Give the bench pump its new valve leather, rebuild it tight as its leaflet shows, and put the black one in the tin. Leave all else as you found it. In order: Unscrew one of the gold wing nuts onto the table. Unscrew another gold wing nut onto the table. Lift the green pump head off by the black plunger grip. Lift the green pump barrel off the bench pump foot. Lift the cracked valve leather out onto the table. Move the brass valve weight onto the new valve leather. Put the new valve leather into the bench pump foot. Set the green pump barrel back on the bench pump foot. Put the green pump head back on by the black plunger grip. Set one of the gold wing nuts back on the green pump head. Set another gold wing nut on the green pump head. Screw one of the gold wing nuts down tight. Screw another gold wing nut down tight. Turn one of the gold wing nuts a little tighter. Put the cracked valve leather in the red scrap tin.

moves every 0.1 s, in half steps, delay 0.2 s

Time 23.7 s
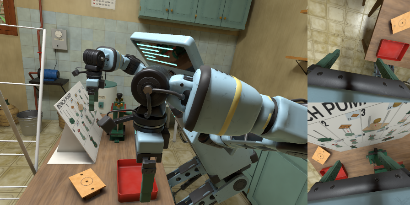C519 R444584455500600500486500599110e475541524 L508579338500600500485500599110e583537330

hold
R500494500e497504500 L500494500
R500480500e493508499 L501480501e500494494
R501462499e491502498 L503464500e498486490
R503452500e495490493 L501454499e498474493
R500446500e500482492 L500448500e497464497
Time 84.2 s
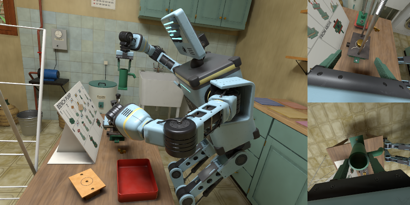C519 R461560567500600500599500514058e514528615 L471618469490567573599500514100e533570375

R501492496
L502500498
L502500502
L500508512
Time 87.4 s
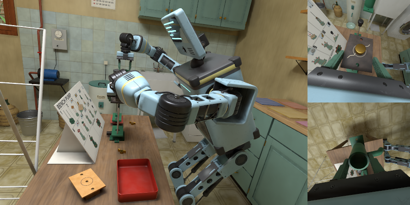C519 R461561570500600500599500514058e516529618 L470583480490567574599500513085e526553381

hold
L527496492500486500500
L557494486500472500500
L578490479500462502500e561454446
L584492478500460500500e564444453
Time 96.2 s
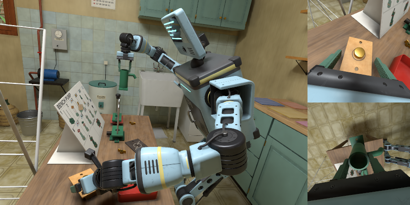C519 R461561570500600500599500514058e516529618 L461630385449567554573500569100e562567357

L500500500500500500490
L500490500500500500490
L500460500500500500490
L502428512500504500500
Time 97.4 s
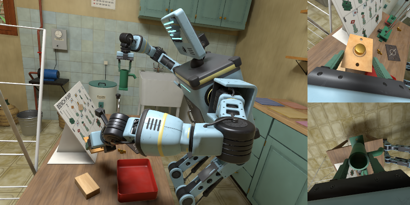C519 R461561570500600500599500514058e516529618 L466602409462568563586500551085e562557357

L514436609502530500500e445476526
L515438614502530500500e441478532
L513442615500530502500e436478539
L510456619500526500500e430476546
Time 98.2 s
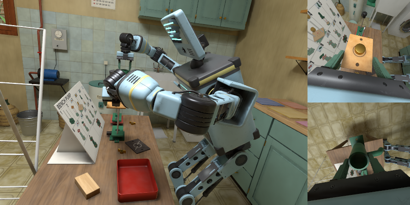C519 R461561570500600500599500514058e516530618 L471579458490567573599500514085e538547371

L495520562e467502533
L498522530e483504518
hold
L502502500
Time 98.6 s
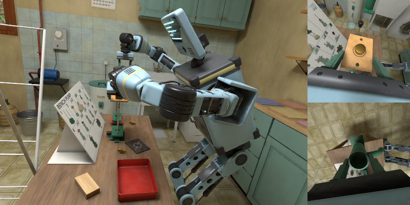C519 R461561570500600500599500514058e516530618 L470580479490567573599500514085e527545381

hold
L500500498
hold
hold
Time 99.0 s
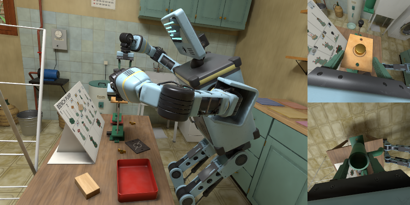C519 R461561570500600500599500514058e516530618 L470582480489567573599500514085e527545381

L501498496
hold
hold
hold
L504500501
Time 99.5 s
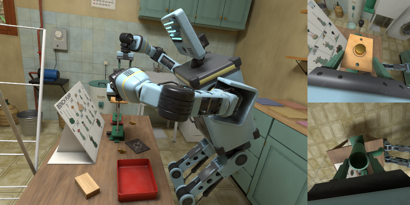C519 R461561570500600500599500514058e516530618 L470582479489567573599500514085e527545381

L506504499500502500500
L504512499
L502518498
L502522500
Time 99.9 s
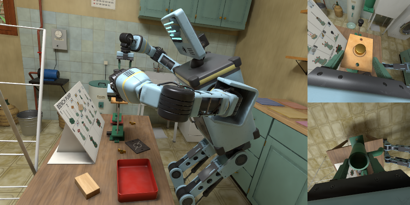C519 R461561570500600500599500514058e516530618 L470583479490567573599500514085e527546381

L502526500
L504526501
L504522501
L504512501
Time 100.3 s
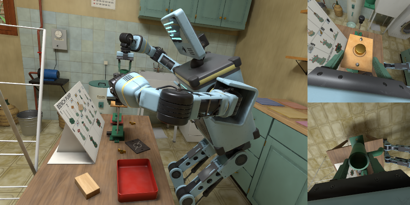C519 R461561570500600500599500514058e516530618 L470588479490567573599500514085e527548381

hold
hold
L502506500
L502498500
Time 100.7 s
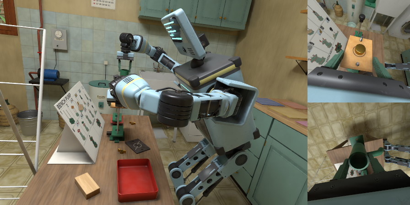C519 R461561570500600500599500514058e516530618 L470589479489567574599501514085e527550381

L500494500
L498496500
L500498498
L506498499
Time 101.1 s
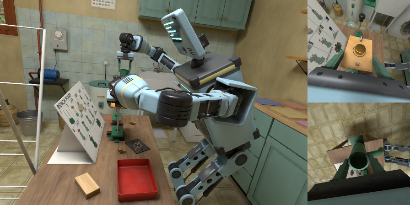C519 R461561570500600500599500514058e516530618 L470590480490567573599500513085e526550381

L508498499
L510498501
L508498501
L504498501
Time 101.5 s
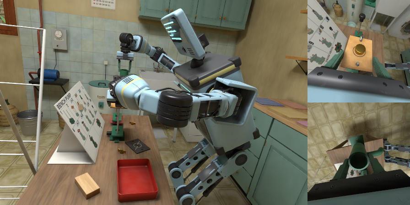C519 R461561570500600500599500514058e516530618 L470590479489567573599501514085e527550381

L504502501
L504504501
hold
hold
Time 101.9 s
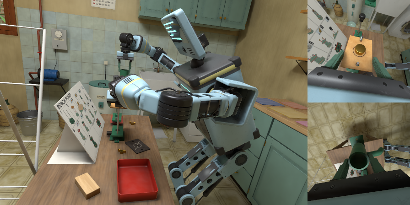C519 R461561570500600500599500514058e516530618 L470590479490567573599501514085e527550381

hold
L504530501e498510502
L504562501e495524503
L504584501e495538503
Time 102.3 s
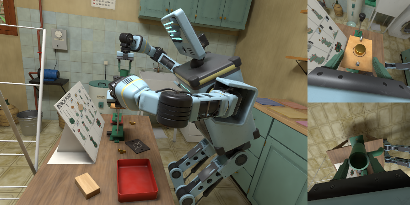C519 R461561570500600500599500514058e516530618 L470591479490567573599501514085e527550381

L504590501e495546505
L504592501e495550507
L504590501e497548508
L504580499e499544506
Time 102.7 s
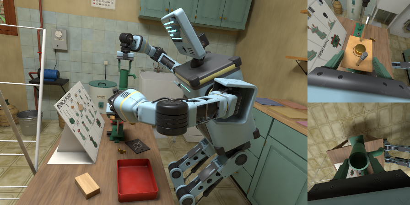C519 R461561570500600500599500514058e516529618 L470608480490567574599500513085e526557381

L504564501e499536506
L504546501
L504530501
L504516501
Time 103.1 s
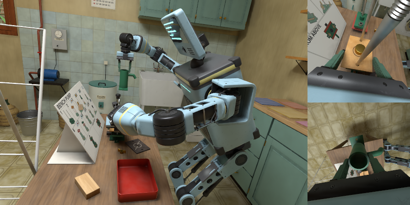C519 R461561570500600500599500514058e516530618 L470624480490567574599500513085e525566383

hold
hold
L504504501
L504504501498500500515
hold
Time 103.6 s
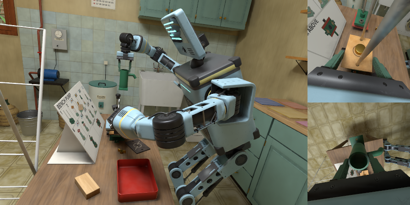C519 R461561570500600500599500514058e516530618 L470626480490566574599500513085e525569383

hold
hold
L503496494
L504478474
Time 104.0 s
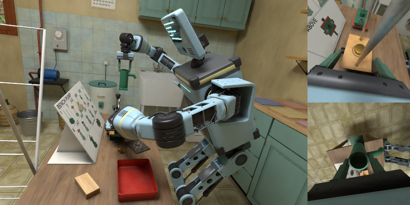C519 R461561570500600500599500514058e516530618 L470627480490567574599500513100e525569383

R501490494 L507458451500500500460
R501480466 L513442429498496500460e542462450
R501470437 L514438417494490499460e551450445
R501464423 L513454427486474496460e543438458
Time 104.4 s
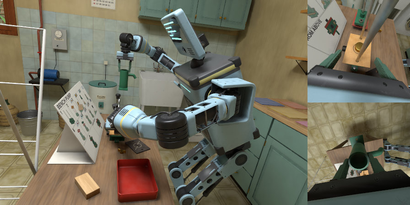C519 R461561570500600500599500514058e516529618 L471623475490567573599500514096e528567379

R501466425 L511474443479458493461
R501468427 L507484455475450490500
R501472425 L509486453474446486500
R502472417 L514488446474442482500
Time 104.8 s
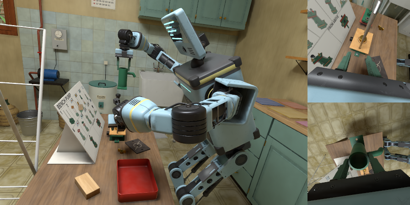C519 R461556555500600500599500514058e510524609 L474613459479574564595500532038e537554370

R505474414 L517488442475440480500e507442507
R511480401e478472430 L522486435474432474500e504444511
R515486387e478472418 L527482427475422466500e500448516
R519490375e478476408 L532480422480416459500e500456516
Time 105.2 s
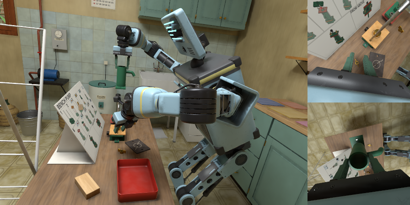C519 R461551538500600500599500514058e505519597 L476610448467587536573499568028e540540370

R519492373e480482402 L536480422484414455500
R519494373e485484397 L537480431490420456500e501496504
R519494375e492488394 L535482443496428459500e505510497
R519498388e497494400 L524488463500452472500
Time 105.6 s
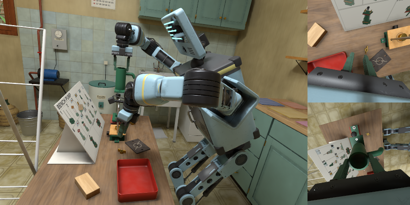C519 R464550512500600500599500514058e500515577 L482606431481598505522499598028e541531372

R516502405e501498415
R511514443e500504449
R505528479e496510485
R500524500e495510503
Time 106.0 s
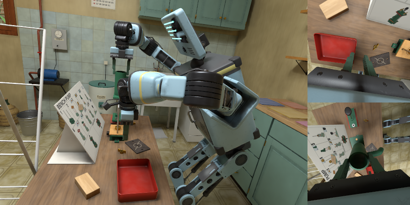C519 R468551488500600500599500514058e498514556 L487603423500600500486500599028e542532371

Re498504502
hold
hold
hold
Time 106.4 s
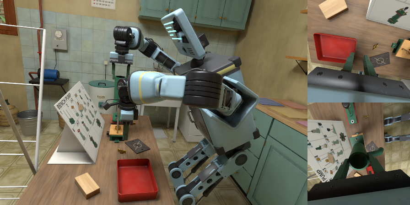C519 R468556485500600500599500514058e498516554 L487604423500600500486500599028e542532371

hold
hold
L502500502
hold
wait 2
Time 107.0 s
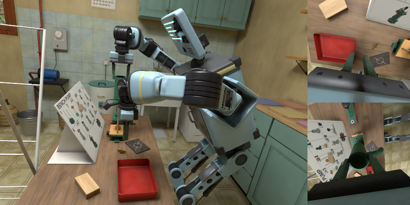C519 R468556485500600500599500514058e498516554 L487604424500600500486500599028e542532371

R502496500
R502498502
R502508502
R500518502
R500526500
R502522500
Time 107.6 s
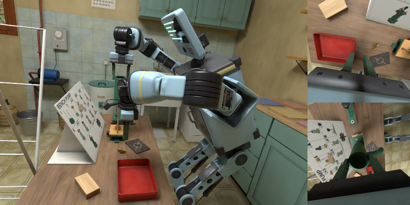C519 R468557485500600500599500514058e497516555 L487604424500600500486500599028e542532372

R502510500
R502498500
hold
hold
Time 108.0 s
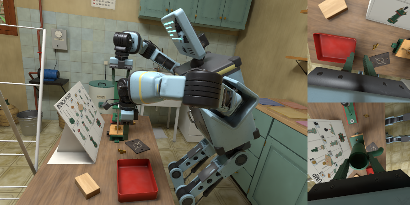C519 R468563485500600500599500514058e496519556 L487604424500600500486500599028e542532372

R500522500
R500554500
R502576500e486530510
R502578498e487530506
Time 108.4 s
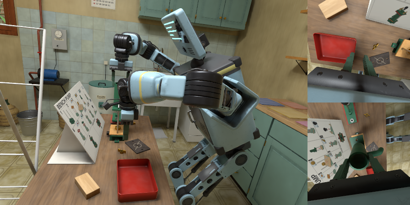C519 R468567485500600500599500514058e495519557 L487603424500600500486500599028e542532372

R502580498e486534500
R502580498e486538500
R502566500e488534500
R502550500e494520501
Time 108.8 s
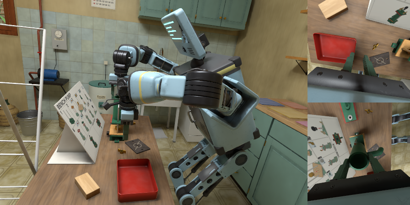C519 R468586485500600500599500514058e492527558 L487604424500600500486500599028e542532372

R502534500
R502522500
R502508500
hold
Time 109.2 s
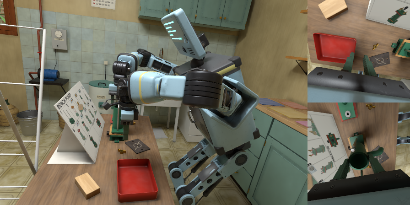C519 R468597485500600500599500514058e490533558 L487604424500600500486500599028e542532372

hold
R500500500500500500522
hold
hold
R502502500
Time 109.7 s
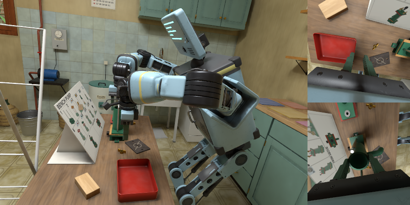C519 R468598485500600500599500514058e490534558 L487604424500600500486500599028e542532372

hold
hold
R500486500 L500500500
R500460500
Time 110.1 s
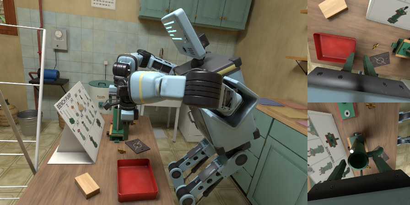C519 R468598485500600500599500514080e490534558 L487604424500600500486500599028e542532372

R497434506500496500470
R498420516500486500500
R492430537500464500500
R485462571500432500500
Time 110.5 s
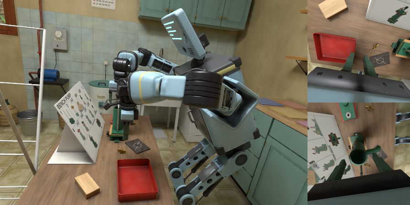C519 R468591485500600500599500515076e491530559 L487604424500600500486500599028e542532372

R480488594502412500500e504508581 L497510510
R479496602502404500500e507514586 L494526525
R479496600502402500500e512514583 L490544541
R479496598500402498500 L486558553
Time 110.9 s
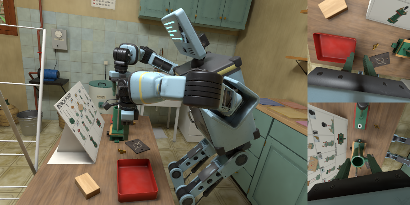C519 R465581499500600500583501556050e492528571 L487604424500600500486500599028e541532372

R479496598500402498500 L485566562
R479502596502402500500 L484570566
R484514579502422500500 L485564560
R491532547502456500500 L489552547
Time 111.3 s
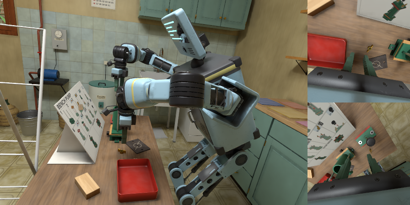C519 R461580520500600499525501597050e495533589 L484616435500600500486500599028e531536379

R495534519500480500500 L493534531e476516527
R499520504e501502504 L496514514e490502513
Le497500504
hold
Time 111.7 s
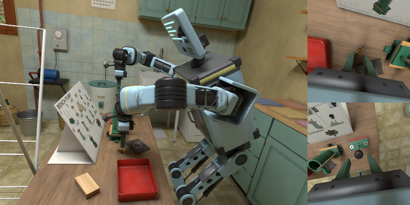C519 R459585532500600500486500599050e498538597 L482627445500600500486500599028e523542388

R500500500
hold
hold
R498498500
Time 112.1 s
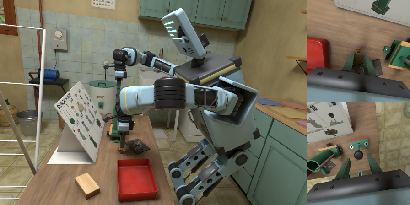C519 R459586532500600500485500599050e498538598 L482627446500600500486500599028e522542388

L500500498
R498500500
hold
hold
R502520500 L500518500
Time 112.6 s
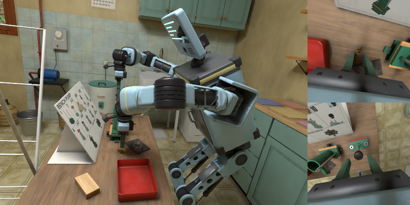C519 R458586532500600500485500599050e498537597 L482627445499600500486500599028e522542388

R502538500 L498534500
R502544500 L500540500
R500538500500502500460 L500534502e493514507
R502524500500502500460 L500532500e493510509
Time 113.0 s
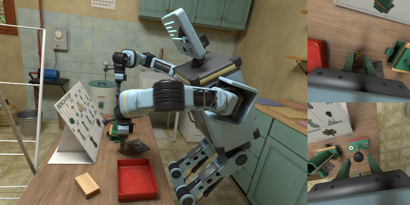C519 R459591532500600500485500599050e498539598 L481632445500600500486500599028e522544388

R500504502500500500460 L500528500500498500472
R498480500500500500469 L500518500
R500456500 L500504500
R500422498 L500476500
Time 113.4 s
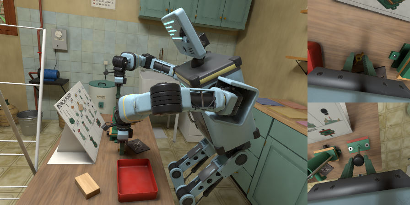C519 R459595532500600500486500599030e497542598 L481638445500600500486500599028e520547390

R500396500 L500444498
R500384500e508446485 L501412492
R502384498e509446481 L504394484e530446476
R503386494e508448475 L506386475e536442473
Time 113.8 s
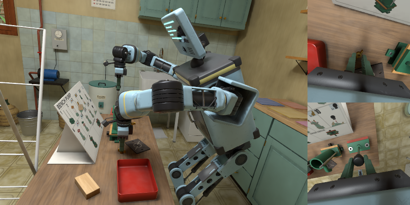C519 R458578532500600500486500599030e498536597 L481631445499600500486500599011e521544388

R504388486e505448466 L505388464500502498500e541448472
R507394469e503448452 L506390460e543454472
R512404449e501450439 L506390458e544458474
R515424429e499456429 L506390458e544460478
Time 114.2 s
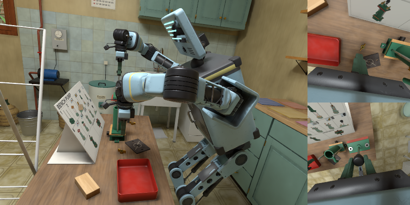C519 R459558531500600500486500599030e499525592 L482610440500600500486500599000e529533383

R517444416e497464423 L506392460e541462482
R518468408e496474420 L507408467e532476487
R519480404e498482419 L504426472e518496487
R519490402e500488417 L502460484e507506491
